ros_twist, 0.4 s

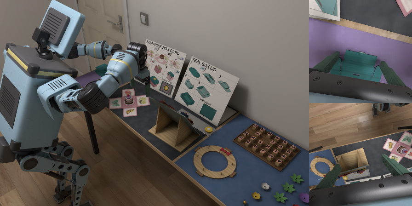R 379 -463 1127, 0 0 -100, 0 100 0, 110. L 628 104 828, 0 1 -100, -100 -1 0, 109. Base. Camera -290 -1365 1917, 51 60 -62, 75 -66 -3

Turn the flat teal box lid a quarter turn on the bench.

right_twist: {linear: {x: 0.000, y: 0.000, z: 0.000}, angular: {x: 0.00, y: 0.00, z: 0.00}}
right_gripper: {position: 0.110}
left_twist: {linear: {x: -0.002, y: -0.001, z: -0.034}, angular: {x: 0.00, y: 0.00, z: 0.00}}
left_gripper: {position: 0.109}
cmd_vel: {linear: {x: 0.000, y: 0.000}, angular: {z: 0.000}}
